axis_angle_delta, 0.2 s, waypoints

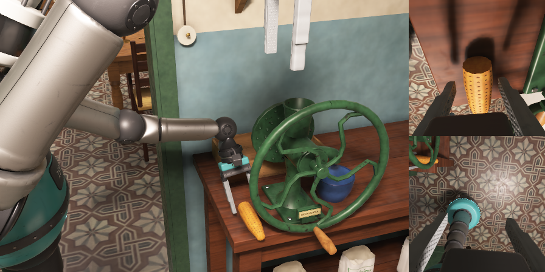R 441 -108 584, 0 0 -100, 0 -100 0, 80. L 513 234 43, 14 -37 -92, 99 3 14, 58. Camera 195 -621 743, 21 86 -46, 97 -25 -3

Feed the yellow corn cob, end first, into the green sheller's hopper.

right position: 0.0 0.0 0.0
left position: 0.3 -0.7 -1.8; rotation: 0.59 -0.73 0.34 0.2
